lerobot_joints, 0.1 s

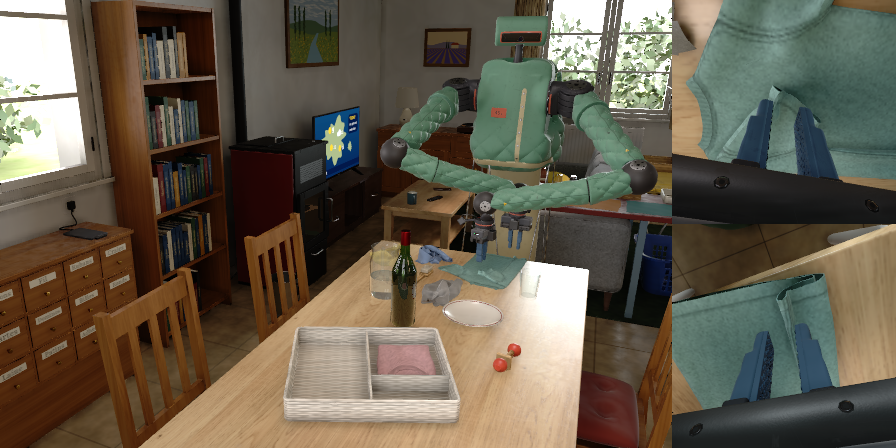R joints 71 15 -115 119 59 -75 -63, 427 108 72, 0 0 -100, 8 100 0, 21. L joints 64 31 -97 108 62 -78 -22, 623 20 72, 0 0 -100, -97 23 0, 20. Torso joints 839. Base. Camera 2613 394 811, -86 -42 -30, -44 90 0
{"right_j1.pos": 71.3, "right_j2.pos": 14.7, "right_j3.pos": -114.6, "right_j4.pos": 118.6, "right_j5.pos": 58.6, "right_j6.pos": -74.7, "right_j7.pos": -63.0, "right_grip.pos": 19, "left_j1.pos": 64.2, "left_j2.pos": 31.4, "left_j3.pos": -97.0, "left_j4.pos": 107.6, "left_j5.pos": 61.9, "left_j6.pos": -78.0, "left_j7.pos": -22.4, "left_grip.pos": 19, "t1.pos": 839.5, "forward.pos": 0.0, "left.pos": 0.0, "turn_left.pos": 0.0}

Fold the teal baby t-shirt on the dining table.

{"right_j1.pos": 72.8, "right_j2.pos": 14.8, "right_j3.pos": -114.2, "right_j4.pos": 120.0, "right_j5.pos": 60.0, "right_j6.pos": -75.2, "right_j7.pos": -62.5, "right_grip.pos": 19, "left_j1.pos": 65.1, "left_j2.pos": 31.6, "left_j3.pos": -96.4, "left_j4.pos": 108.7, "left_j5.pos": 62.9, "left_j6.pos": -79.1, "left_j7.pos": -22.0, "left_grip.pos": 19, "t1.pos": 841.0, "forward.pos": 0.0, "left.pos": 0.0, "turn_left.pos": 0.0}
